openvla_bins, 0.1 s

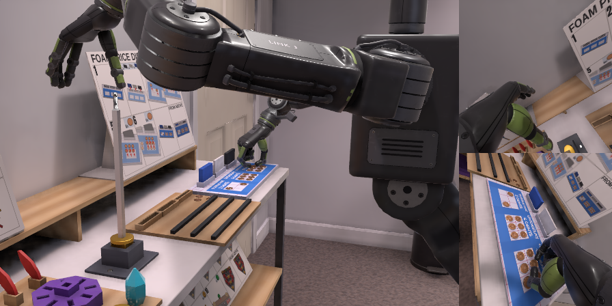R 71 47 1509, 1 97 23, -91 10 -41, 6, tips 17 31 106, 18 60 108, 7 44 67, -10 41 60, -21 40 54. L -252 -132 884, 0 98 22, 95 7 -30, 96, tips 15 12 123, 21 -106 124, 4 -106 125, -13 -107 122, -28 -104 102. Base. Camera 395, 1 -97 -22

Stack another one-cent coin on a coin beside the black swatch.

128 128 128 128 128 128 21 128 126 129 128 130 128 128 128 128 128 128 127 128 128 127 128 128 128 128 128 128 255 128 128 128 128 128 128 128 128 128 128 128 128 128 128 128 128 128 128
